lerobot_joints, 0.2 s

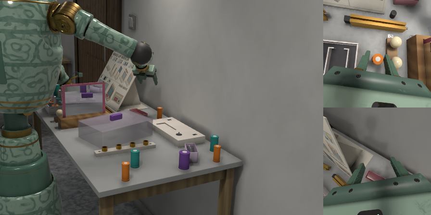R joints 38 61 -49 96 52 -53 -126, 563 -396 179, 67 0 -74, 1 -100 1, 73. L joints 72 6 -120 86 38 -43 -100, 416 -89 55, 34 -46 -82, -79 -61 1, 40. Torso joints 382. Base. Camera -1317 -1070 634, 91 29 -28, 31 -95 3
{"right_j1.pos": 38.0, "right_j2.pos": 61.2, "right_j3.pos": -49.3, "right_j4.pos": 96.4, "right_j5.pos": 52.2, "right_j6.pos": -52.9, "right_j7.pos": -126.3, "right_grip.pos": 67, "left_j1.pos": 72.1, "left_j2.pos": 5.5, "left_j3.pos": -120.4, "left_j4.pos": 86.1, "left_j5.pos": 38.4, "left_j6.pos": -43.0, "left_j7.pos": -100.1, "left_grip.pos": 36, "t1.pos": 382.4, "forward.pos": 0.0, "left.pos": 0.0, "turn_left.pos": 0.0}

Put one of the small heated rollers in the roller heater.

{"right_j1.pos": 38.0, "right_j2.pos": 61.1, "right_j3.pos": -49.3, "right_j4.pos": 96.4, "right_j5.pos": 52.2, "right_j6.pos": -52.9, "right_j7.pos": -126.3, "right_grip.pos": 67, "left_j1.pos": 71.2, "left_j2.pos": 5.1, "left_j3.pos": -120.7, "left_j4.pos": 84.6, "left_j5.pos": 37.8, "left_j6.pos": -42.1, "left_j7.pos": -100.5, "left_grip.pos": 35, "t1.pos": 382.4, "forward.pos": 0.0, "left.pos": 0.1, "turn_left.pos": 0.0}
